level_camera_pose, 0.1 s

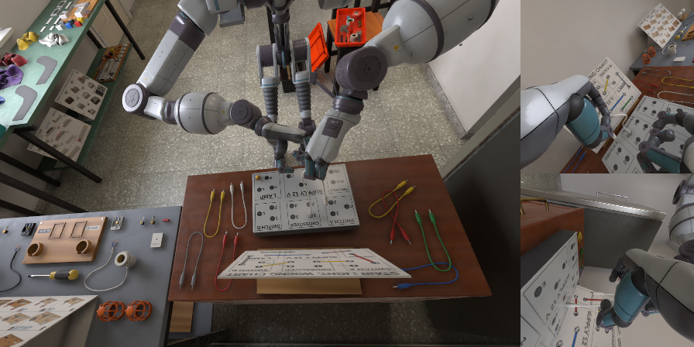R 27 635 361, 21 36 -91, 96 -23 13, 28, tips 24 25 133, 24 92 135, 9 55 92. L 61 555 304, -8 98 -16, 47 18 86, 0, tips 24 -48 134, 28 -64 136, 9 -56 79. Base. Camera 799, -14 86 49, 99 16 0
R507659340521536409596477513028t500500500i500500500m500500500 L515639326492598484547518586000t500500500i500500500m500500500 B500500500

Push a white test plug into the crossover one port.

Rt500499500 L515638326t501491495i502509494m500500499
